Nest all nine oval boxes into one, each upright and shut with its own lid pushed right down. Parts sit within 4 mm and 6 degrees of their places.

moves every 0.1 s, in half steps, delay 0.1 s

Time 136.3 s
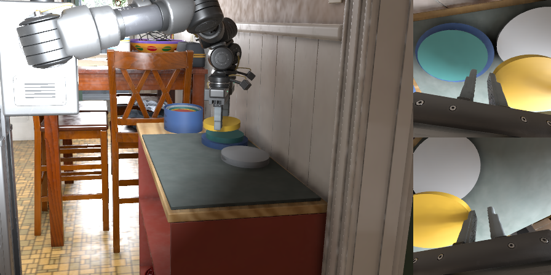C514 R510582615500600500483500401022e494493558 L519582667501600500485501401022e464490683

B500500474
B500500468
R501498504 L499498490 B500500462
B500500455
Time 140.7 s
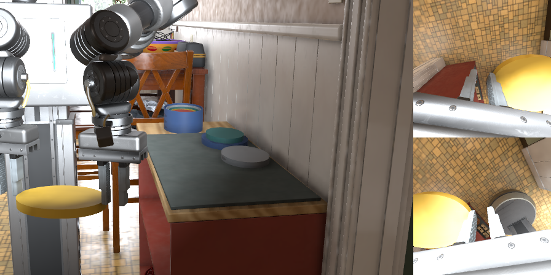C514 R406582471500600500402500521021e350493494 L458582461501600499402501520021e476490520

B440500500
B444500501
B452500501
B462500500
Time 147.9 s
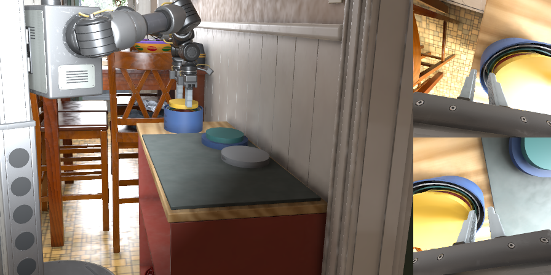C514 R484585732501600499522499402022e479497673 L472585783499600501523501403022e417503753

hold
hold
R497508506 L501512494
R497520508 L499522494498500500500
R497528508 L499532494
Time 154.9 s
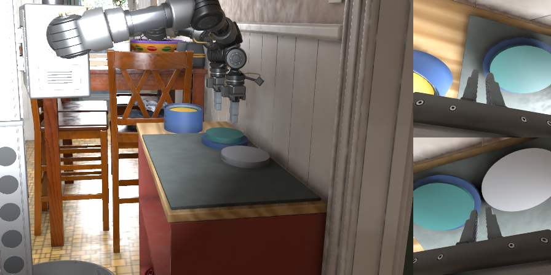C514 R525585659500600500521500402015e497492609 L513585717501600500521500402015e451503720

hold
hold
R500510502 L500510502
R500524502 L500524500
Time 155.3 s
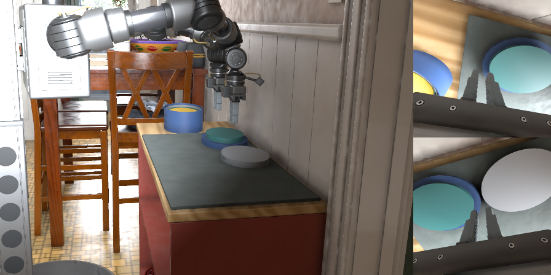C514 R525585659500600500521500402015e497492609 L513585716501600500521500402015e451503720

R499544504 L500546500
R501558504 L502560500
R501562504 L500562500
R500554502 L500554500
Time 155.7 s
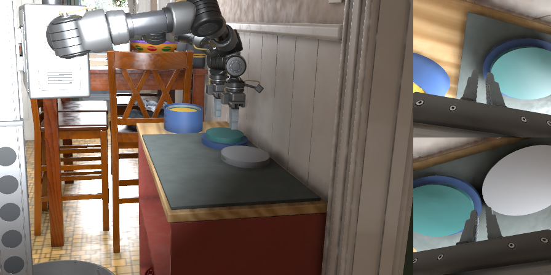C514 R525595660500600500521500402015e497500611 L513595716500600500521500402015e452511719

R500538502 L500540500500500500500
R500524502 L500524498
R497512504 L501512494
R497504508 L501504492
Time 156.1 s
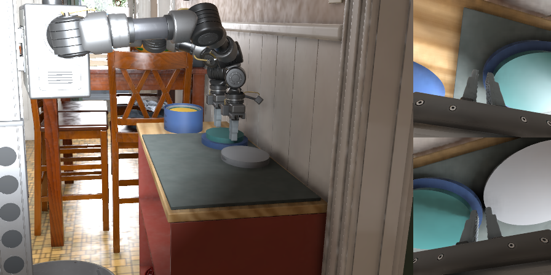C514 R525602660500600500521500402015e498504612 L513602716500600500521500402015e452516717

R498500512 L501500490
R499500510 L501498492
hold
L501500492
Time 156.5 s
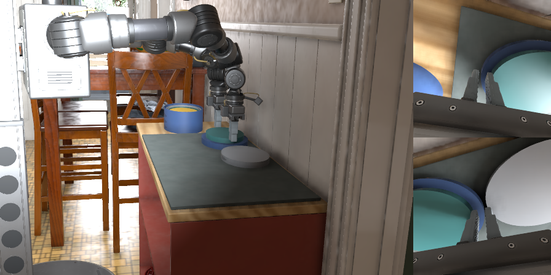C514 R525602661500600499520500402013e497504614 L513602715500600501522501402014e452516716

hold
hold
R495484509 L500484498498502500500
R491466517 L497466504
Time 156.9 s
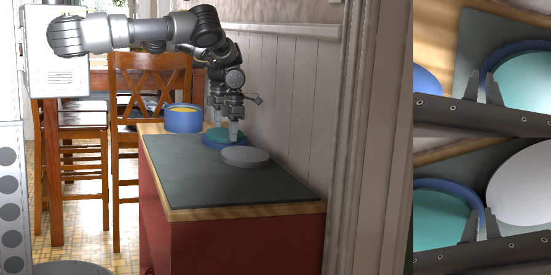C514 R525602661500600499520499402013e497504614 L513602715500600501522501402014e452516715

R481448536502502500500 L490448525498504500500
R468440556502506500500 L483440544496508499500
R461438571502508498500 L481438560496508499500
R458442577502508500500 L478444566496508501500
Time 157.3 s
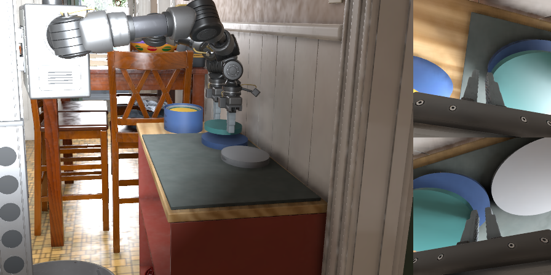C514 R521592668500600499517499402013e495497619 L511592723500600501518501402014e450506727

R458452581502508500500 L478454569498510502500
R455462584502510500500 L475462573498512502500
R453474588504510501500 L473474577498512500500
R450482592504510501500 L472482579496512499500
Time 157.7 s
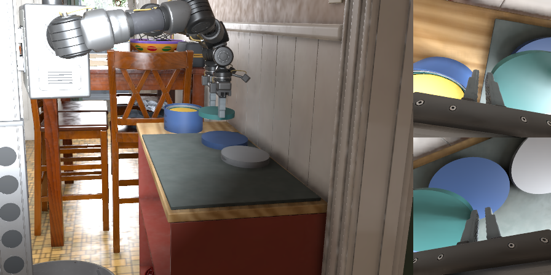C514 R514584681500600499512499401013e490495628 L507584736500600501512501401014e446500737

R450490592502510500500 L474490579496512499500
R452494590502510500500 L477494577498510502500
R461496575504508501500 L479496562498508502500
R470498554 L484498540498506500500
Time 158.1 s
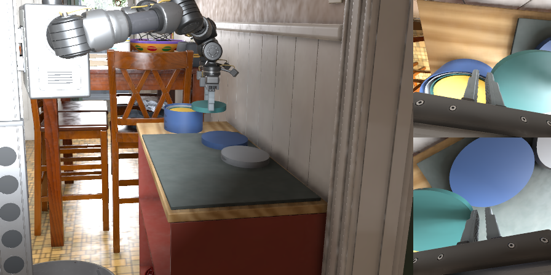C514 R504582700500600499503499400013e478497647 L501582755500600500505500400013e440497749

R483498530504502499500 L491498517498504500500
hold
hold
R501498506502500500500
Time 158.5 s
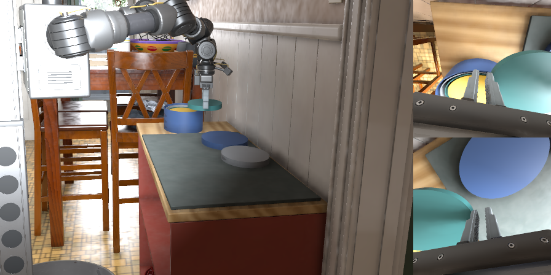C514 R501581705500600500502500400013e476498649 L500582760500600500502500400014e439496751

hold
hold
hold
hold
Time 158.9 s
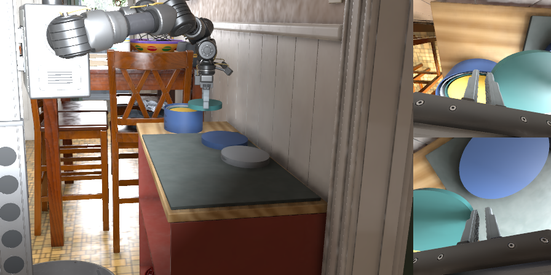C514 R501581705500600500501500400013e475498650 L500582760500600501503501400014e439496751

hold
B500500505
B500500519
R497498510 L499500494 B500500537
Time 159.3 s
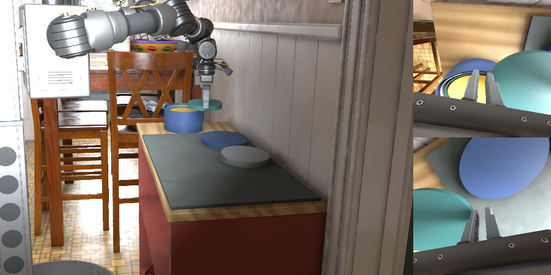C514 R501581706500600500502500400013e475498652 L499581761500600501503501400013e437496753

L496500497 B500500551
R492498513 B500500556
L497500495 B500500551
B500500537
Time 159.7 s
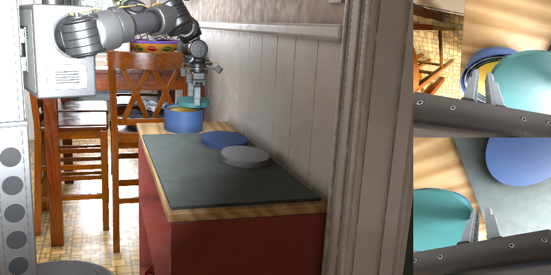C514 R488581726500600500517500402013e471498669 L478582781500600500519500402013e418496763

R502498500 L506498487 B500500519
hold
R504500501 L508500487
hold
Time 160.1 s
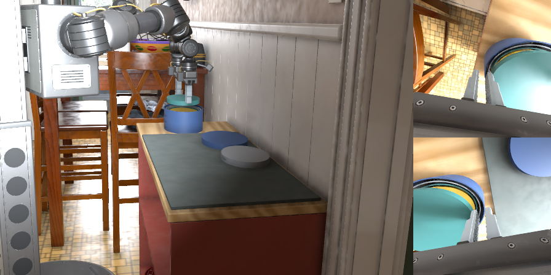C514 R484581732500600500522500403013e470498673 L471581786500600500524500403014e414496764

L501500492
hold
R495498505
hold
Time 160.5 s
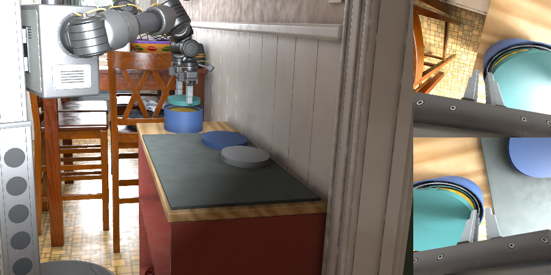C514 R484581732500600500522500403013e471498672 L471582785500600500523501403013e414496764

hold
hold
R499506504 L501508492
R499512504 L503514490
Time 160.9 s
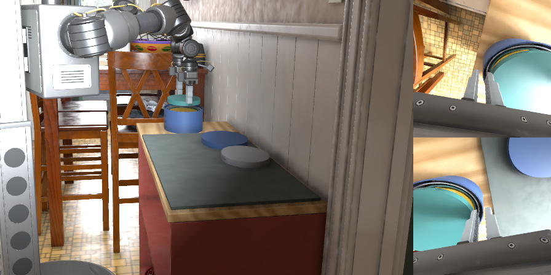C514 R484582731500600500522500403013e471498672 L471582785500600501523501403013e414497764

R499514504 L503516490
R499510506 L503512492498502498500
R497508506 L501508492
R497506506 L501506492
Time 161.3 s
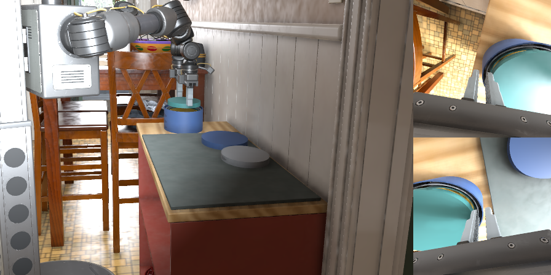C514 R485584731500600500522500402013e471500672 L472584785500600501523501403014e414498764

hold
R497500504502500502500
hold
hold
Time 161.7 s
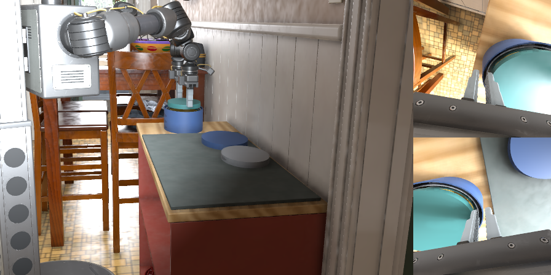C514 R485585731500600500522500402013e471500672 L472585785500600501523501403014e414499765

hold
R495508505502500500500 L503508492498502500500
R493516503502502500500 L503516490
R495524503 L503526490
R497526504 L503528490496502499500
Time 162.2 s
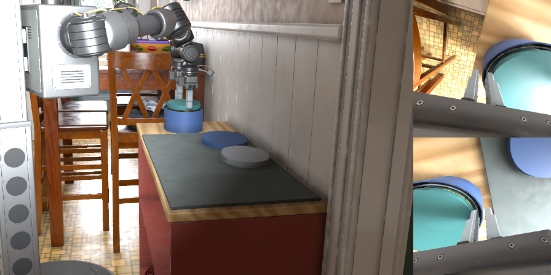C514 R484587731500600499521499402013e471502673 L472587785500600501522501403013e414500765

R497524506 L503524492
R497516506 L503516492
R497508506 L501510492
R497502506
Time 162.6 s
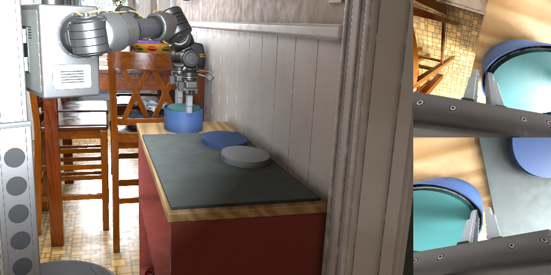C514 R484591731500600499521499402013e471505673 L472592785500600500522500402014e415503765

hold
hold
R498498502 L502498498
R498498498 L500498502
R499498496 L500500502
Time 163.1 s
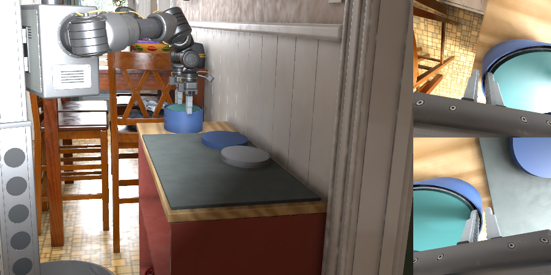C514 R484592731500600500521500402014e472504672 L472592785500600500522500402015e415503765

L500500502
L500498502500500500500
R500500498
hold
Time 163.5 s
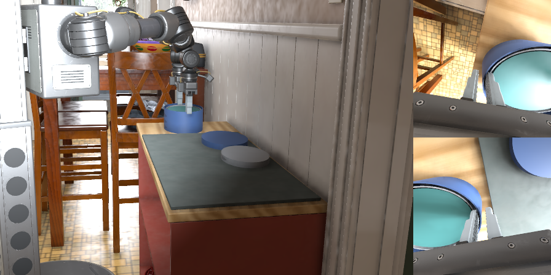C514 R484592730500600500521500402015e473504671 L472592785501600499521499402015e415503764

hold
R500500500500500500527 L498500500500500500527
hold
L500500500
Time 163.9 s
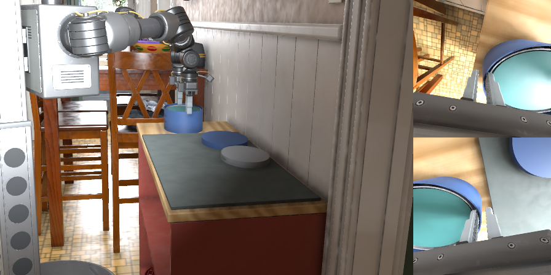C514 R484592730500600501521501402029e473504671 L472592785500600500521499402026e415503765

hold
hold
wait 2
R500504500 L500502500
R500508498 L500506500
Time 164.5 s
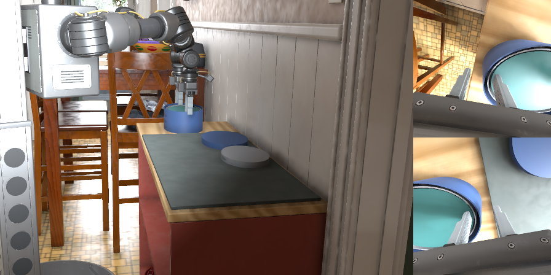C514 R484592730500600500521501402042e473504671 L472592785501600499521499402042e415504765

R500508498 L500508500
R500506500 L500506500
R500504500
L500504500
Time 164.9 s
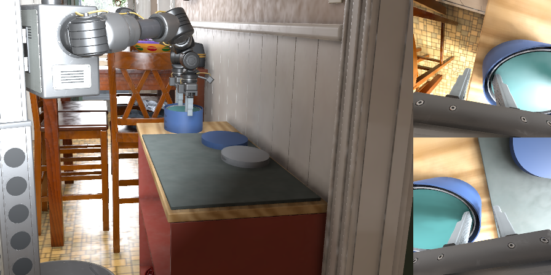C514 R484593730500600501521501402042e473505671 L472593785501600500521499402042e415504764

hold
hold
R500486500 L500488500
R501468496500500500460 L498470500
R509452483500500500460 L484444496
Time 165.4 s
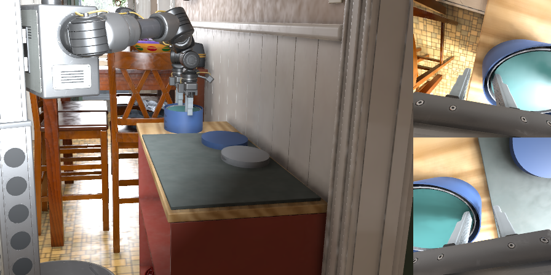C514 R484590730500600501521501402042e474503671 L472591786501600499521499402042e415502765

R517452464500500500460 L466434487
R529474440500500500472 L441442477
R540498421 L419460472
R548514408 L408472468
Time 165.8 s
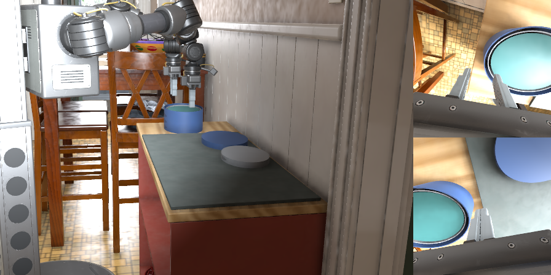C514 R490585719500600501521501402000e485497660 L461580782501600500521500402042e402492775

R550516404 L404474468
R549516402 L402474465
R549516402e553498415 L400472465e416472536
R549518402 L402472465500500502500e420462525
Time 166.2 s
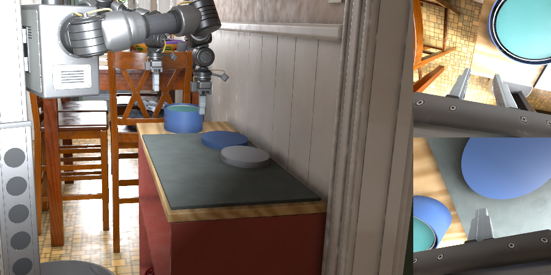C514 R500588699500600501521501402000e499498641 L441574775501600500521500402042e383486785

R551518402 L400474465e420458519
R551518402 L400474465e421468517
R551516402 L400474465e419478516
R549516402 L402476467e421484513
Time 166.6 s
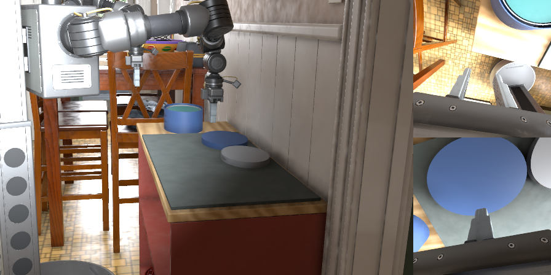C514 R509591682500600501521501402000e505498628 L424569769501600501521500402042e371480788

R549516402 L408476468
R549516402 L427482475
R551518400 L450488483
R551518402 L475494490
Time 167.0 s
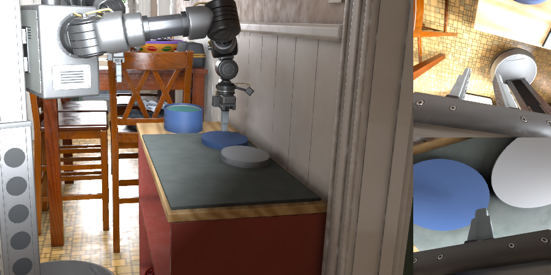C514 R520595659500600501521501402000e511500604 L406565763501600501521500402042e354478790

R550518404498500500500e505506426
R550518404e501502425
R548516410e498504429
R537512429e497506449
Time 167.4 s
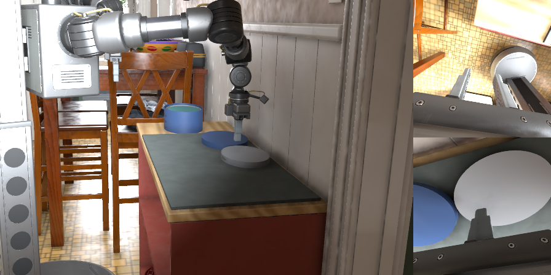C514 R530599640500600500521500402000e511501589 L405565763500600500521500402042e353478790

R525506451
R511504477
R503502492
hold
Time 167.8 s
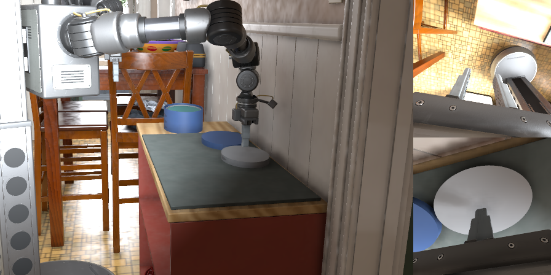C514 R533600634500600500521500402000e511502584 L405564763500600500521500402042e353477790

hold
hold
R502514500
R502530500
R502536500
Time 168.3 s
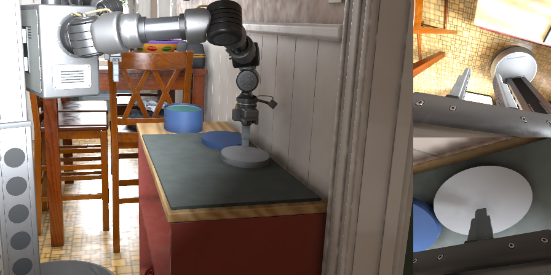C514 R533601634500600500521500402000e511502585 L405564763500600500521500402042e353477790

R502532500
R501520492
R500508484
R502508474
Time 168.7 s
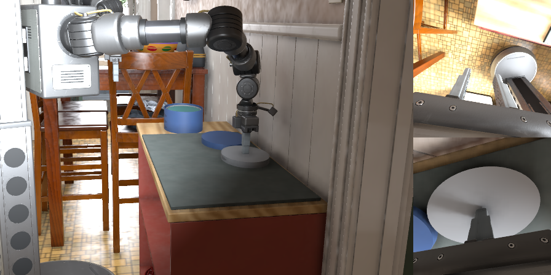C514 R534606633500600500521500402000e511506585 L405564763500600500521500402042e353477790

R504508470
R504508470
R502506472
R501500482
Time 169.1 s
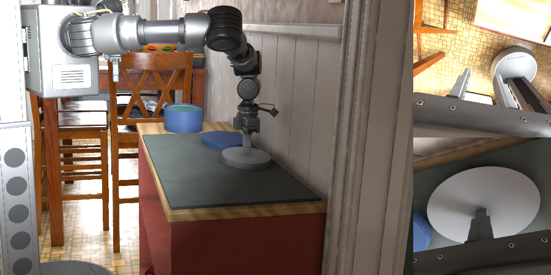C514 R534606629500600501521501402000e511506581 L405565763500600500521500402042e353477790

R501492490
R500490498
hold
hold
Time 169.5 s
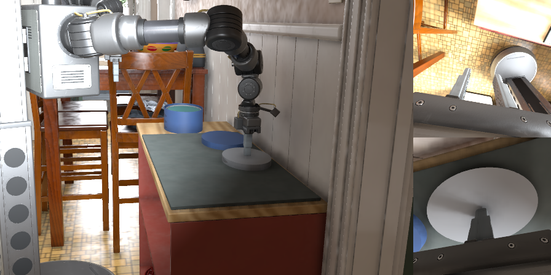C514 R535605627500600500521500402000e511505579 L405564763500600500521500402042e354477790

hold
hold
R499486508500498500500 L515504494500496500460
R495472523500494498500 L532508487500492500460
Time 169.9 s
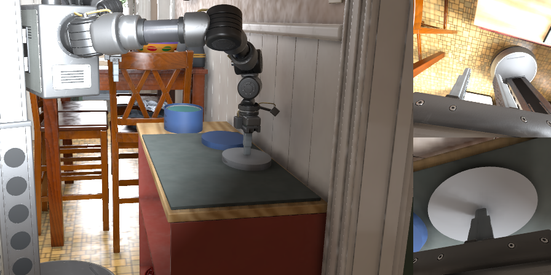C514 R534605627500600500521500402000e511505579 L405564763500600500522500402042e354477790

R490466553500486498500 L558516474500488500460
R484470579500480500500e505474565 L580522465500484500461
R482470598500474502500 L593526461500482500500
R478470608500472500500 L597526460500480500500
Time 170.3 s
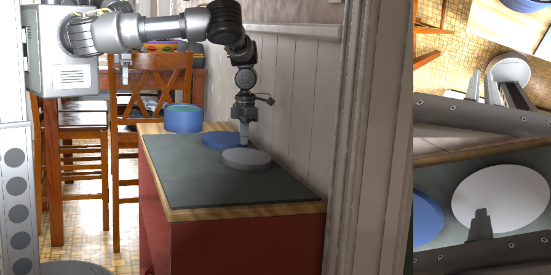C514 R532597642500600500534500406000e511499591 L421569756500600500532500405000e372478786

R476470610500472500500 L595526459500480500500e599508462
R476468608500472500500 L595524457500478498500
R478470608500472500500 L595524457500480498500
R478470608500470500500 L595526457500480498500
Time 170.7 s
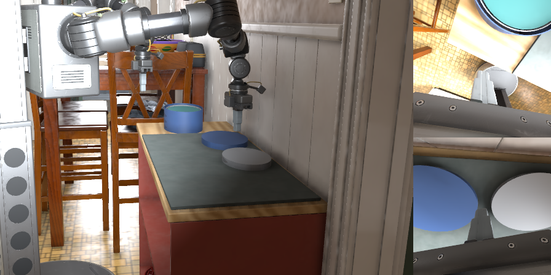C514 R528592661500600500550500413000e510497606 L438573748499600500545500410000e388480780

R478472608500472500500 L595526459500480498500
R479470604500472500500 L597526460500478498500
R482478582500478500500 L597524460500478498500
R488484555502486498500 L595524457500480500500
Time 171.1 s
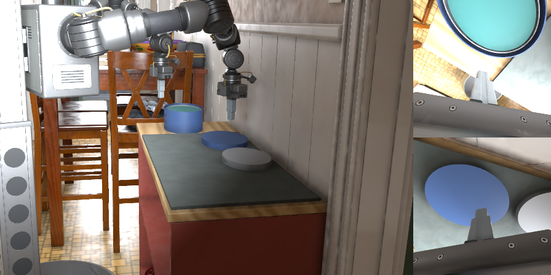C514 R523586683500600500566500425000e505494626 L457579740500600500557500418000e406485769

R494494525502494500500 L593524459500480500500
R499496508 L591522461500482498500
R500500500500500500500 L571518470500486498500
L545512480502490498500
